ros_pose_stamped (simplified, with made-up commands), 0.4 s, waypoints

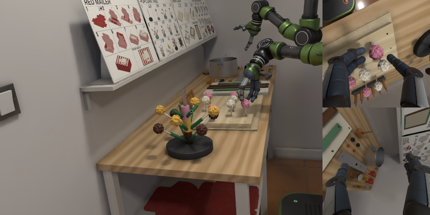R 458 -506 308, 68 -52 -52, 41 -31 86, 126, tips 0 -75 146, 12 74 147, -12 74 147. L 359 170 116, 25 21 -95, 42 86 30, 48, tips 0 33 146, 12 -32 147, -12 -32 147. Base. Camera 191 1496 507, 38 -88 -29, -92 -36 -12
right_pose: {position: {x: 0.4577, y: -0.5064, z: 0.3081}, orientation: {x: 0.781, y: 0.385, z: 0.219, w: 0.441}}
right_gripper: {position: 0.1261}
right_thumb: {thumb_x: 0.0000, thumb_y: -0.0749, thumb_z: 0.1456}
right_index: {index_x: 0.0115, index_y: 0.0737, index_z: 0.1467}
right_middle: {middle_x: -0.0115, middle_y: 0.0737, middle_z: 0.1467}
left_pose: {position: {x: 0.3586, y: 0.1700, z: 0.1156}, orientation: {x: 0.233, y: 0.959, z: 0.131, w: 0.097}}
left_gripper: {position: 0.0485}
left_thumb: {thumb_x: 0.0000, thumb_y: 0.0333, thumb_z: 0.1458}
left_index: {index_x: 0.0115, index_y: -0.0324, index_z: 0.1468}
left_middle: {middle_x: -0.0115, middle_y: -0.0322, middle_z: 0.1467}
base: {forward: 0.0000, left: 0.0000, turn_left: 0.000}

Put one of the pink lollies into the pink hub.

right_pose: {position: {x: 0.4576, y: -0.5062, z: 0.3083}, orientation: {x: 0.780, y: 0.386, z: 0.218, w: 0.441}}
right_index: {index_x: 0.0115, index_y: 0.0736, index_z: 0.1468}
right_middle: {middle_x: -0.0115, middle_y: 0.0736, middle_z: 0.1468}
left_pose: {position: {x: 0.3621, y: 0.1757, z: 0.0960}, orientation: {x: 0.233, y: 0.959, z: 0.131, w: 0.098}}
left_gripper: {position: 0.0371}
left_thumb: {thumb_x: 0.0000, thumb_y: 0.0275, thumb_z: 0.1450}
left_index: {index_x: 0.0115, index_y: -0.0283, index_z: 0.1465}
left_middle: {middle_x: -0.0115, middle_y: -0.0281, middle_z: 0.1464}
base: {forward: 0.0000, left: 0.0001, turn_left: 0.000}
